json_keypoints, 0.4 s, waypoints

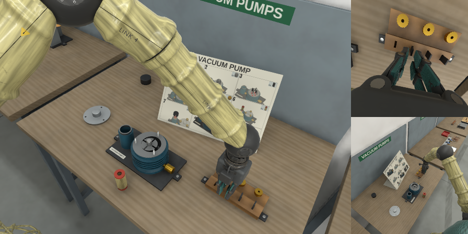R 669 -628 942, 0 0 -100, -1 -100 0, 16. Base. Camera 237 -739 1653, 58 42 -70, 60 -80 2
{"arm": {"points": [668.7, -628.3, 1061.8, 668.7, -609.8, 941.9, 668.4, -645.8, 941.7]}, "base": [0.0, 0.0, 0.000]}

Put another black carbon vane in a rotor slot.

{"arm": {"points": [668.6, -628.9, 1061.3, 668.6, -618.4, 941.4, 668.4, -638.5, 941.3]}, "base": [0.1, 0.0, 0.000]}
